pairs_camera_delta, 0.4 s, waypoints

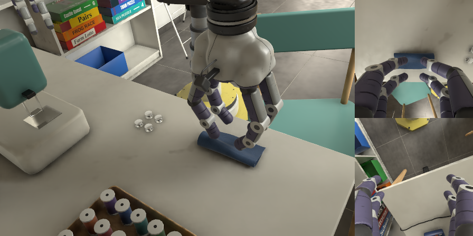R -542 -382 1168, 13 76 64, 53 49 -69, 202, tips 29 -117 235, 29 116 235, -29 116 235, -29 -116 235. L 124 21 681, 13 76 64, -79 -31 53, 38, tips 29 32 235, 29 -32 235, -29 -32 234, -29 32 235. Camera 516, -13 -76 -64

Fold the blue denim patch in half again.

R: position x=+0 y=+0 z=+0 | L: position x=-5 y=+20 z=+5 rotation rx=-0.8 ry=-1.4 rz=-0.9 grip=-1 thumb thumb_x=+0 thumb_y=+0 thumb_z=+0 index index_x=+0 index_y=+0 index_z=+0 middle middle_x=+0 middle_y=+0 middle_z=+0 ring ring_x=+0 ring_y=+0 ring_z=+0
